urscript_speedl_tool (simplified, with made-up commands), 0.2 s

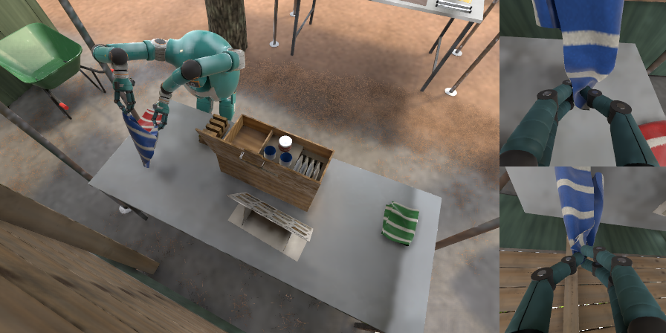R -619 923 839, -9 80 -59, 98 -3 -19, 0, tips 0 -7 145, 12 5 146, -12 4 147. L -580 1193 943, -31 58 -76, -92 3 40, 0, tips 0 4 146, 12 -2 147, -12 -3 146. Base. Camera 1382, -3 87 49, 100 3 0

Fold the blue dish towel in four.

right: speedl(in_tool([-0.002, 0.000, 0.005, 0.00, 0.04, 0.68]), a=5)
right: rq_move(255)
right: set_thumb([0.000, 0.000, 0.000])
right: set_index([0.000, 0.000, 0.000])
right: set_middle([0.000, 0.000, 0.000])
left: speedl(in_tool([0.007, -0.003, -0.047, -0.05, -0.26, 0.01]), a=5)
left: rq_move(255)
left: set_thumb([0.000, 0.000, 0.000])
left: set_index([0.000, 0.000, 0.000])
left: set_middle([0.000, 0.000, 0.000])
set_base([0.000, 0.000, 0.00])
